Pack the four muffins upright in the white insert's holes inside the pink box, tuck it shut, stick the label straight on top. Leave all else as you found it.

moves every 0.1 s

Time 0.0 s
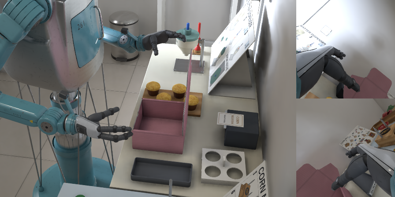C535 R481688493593497536536497407096t515488623i521606624m504606625e362677522 L522676590539492408415534461096t515512623i521394624m504394625e431690673

hold
B500496501
B501487504
B502475509
B504463513
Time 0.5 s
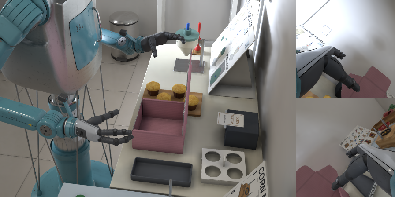C535 R482688488593497537537497407096t515488623i521606624m504606625e362677516 L520676585540492409415534459096t515512623i521394624m504394625e429690668

B505452517
B505444520
B506439521
B506437522
B507437522
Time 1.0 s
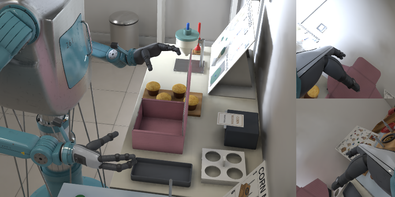C535 R484688461589497545544497410096t515488623i521606624m504606625e363677482 L515676561547492412419534453096t515512623i521394624m504394625e418690639

B506440521
B506446519
B505454517
B503463513
B502475509
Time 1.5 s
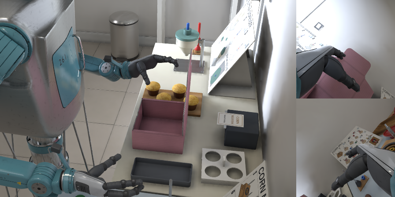C535 R488688440586497550550497413096t515488623i521606624m504606625e366677451 L512676542553492415422534448096t515512623i521394624m504394625e410690611

B501488505
hold
hold
hold
hold
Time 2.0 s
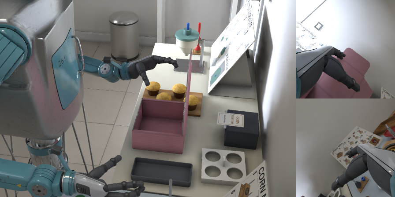C535 R488688439586497551550497414096t515488623i521606624m504606625e366677448 L512676541553492416422534448096t515512623i521394624m504394625e409690608

hold
hold
R502499502499499501500 L500500502501500500500
R511498507495497504500t500506501i500494501m500494500 L500502507506501502500t500494501i500506501m500506500
R523496515490493507500t500511501i500489501m500488500 L501505514511502504500t500489501i500511501m500512500
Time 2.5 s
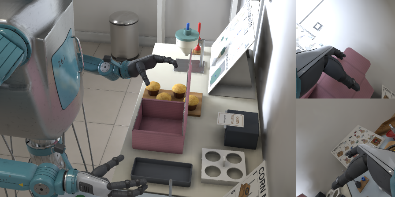C535 R491688441585503553553495416096t515491624i521602625m504603625e367677447 L512677543553498415421536450096t515509624i521398625m504397625e408690609

R536496523485489510500t500511501i500488501m500488500 L502507522517503505500t500489501i500512501m500512500
R544498528482487513500t500512500i500488500m500488500 L502509527522503506500t500488500i500511500m500512500
R547502528480486515500t500512500i500489500m500488500 L502510529524504507500t500494501i500503500m500501500
R548505527479486515500t500512500i500489500m500488500 L502510529525504508500t500480500i500512500m500506500
R550508526479486515500t500513500i500489500m500488500 L502510529525504508500t500498500i500502500m500503500
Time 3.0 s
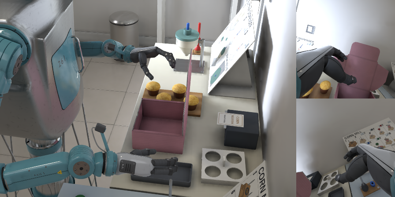C535 R514690456565541564574484435059t515510624i521583626m504584625e390681430 L513683557545538419414542472062t515489625i521414626m504410625e403688611

R551510526479486515500t500511500i500489500m500488500 L503511528524503507500t500488499i500508500m500506500
R552512525479486515500t500510500i500488500m500488500 L503511528524504507500t500507499i500496500m500501500
R552513525480486515500t500509500i500492500m500489500 L503511528524504508500
R553513525480486515500t500508500i500494500m500495500 L503511528525504508500
R553514526479486515500t500503500i500496500m500497500 L503511527525504507500
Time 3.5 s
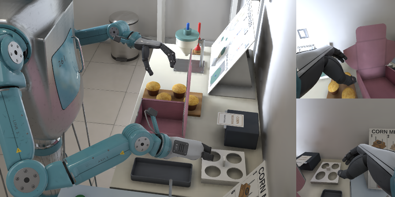C535 R540698468534576555591487461030t515524625i521569626m504569625e430675421 L514691573532575442407537496067t515494624i521412626m504412625e409685622

R551515529479486515500t500503500 L503511527524504507500
R549517532480486514500t500505499i500495499m500497499 L502511527524504507500
R545520535482487512500t500502500i500499500m500499500 L502511527524503507500
R539523536485490510500i500501500 L501511527523503507500
R527523533491494506500i500502500 L500511526515502505500
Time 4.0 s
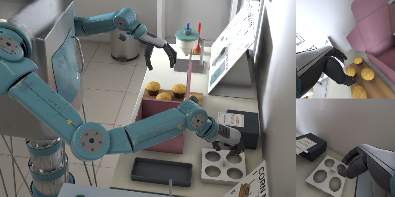C535 R561709484506595532599499484025t515527624i521567625m504567625e465664441 L514697588519595476404523514067t515494624i521411626m504412625e420679635

R516520527 L499510524507502502500
R507513516 L498506515
L499502505501500500500
hold
hold
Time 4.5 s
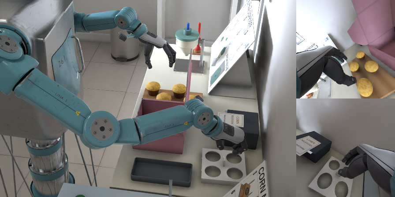C535 R564713489505595531599500485026t515526625i521567625m504567625e470663451 L514699594517596480404521516067t515494624i521411626m504412625e419675639

hold
R499510501
R498520501500499500500
R498525502
R499524501
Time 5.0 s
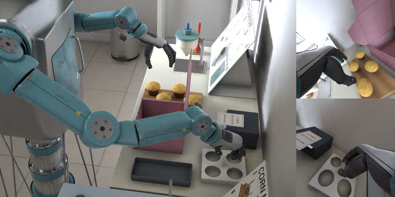C535 R564721490505595531599500486026t515526625i521567625m504567625e469664453 L514699594517596480404521516067t515494624i521411626m504412625e419675638

R499522501
R499518500
R500511500
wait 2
R500500500
Rm500501500
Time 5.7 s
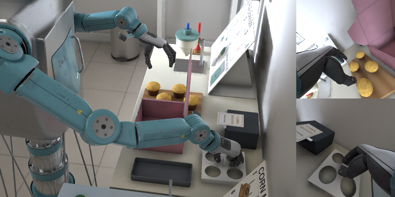C535 R564727490505595531599500486026t515526625i521567625m504567625e470665457 L514699594518596480404521516067t515494624i521411626m504412625e419675638

Rt500506500i500496500m500495500
hold
Ri500496500m500495500
Rt500505500i500495500m500495500
Rt500505500m500495500
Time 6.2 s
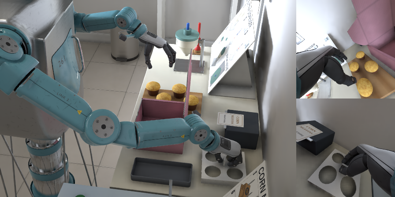C535 R564727490505595531599500486013t515533625i521562625m504560625e470665457 L514699594517596480404521516067t515494624i521411626m504412625e419675638

Rt500505500i500495500m500495500
Rt500500499i500495500m500495500
Rt500498500i500495500m500495500
Rt500498500i500495500m500495500
Ri500495500m500495500
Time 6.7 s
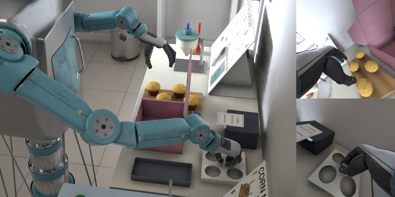C535 R564727490505595531599500486005t515534625i521555626m504553626e470665457 L514699594518596480404521516067t515494624i521411626m504412625e419675638

Rt500502500i500498500m500499500
Rt500506498i500498499m500500499
Rt501510497i500497498m500499498
Rt501508497
R500496499t500506499m500497499
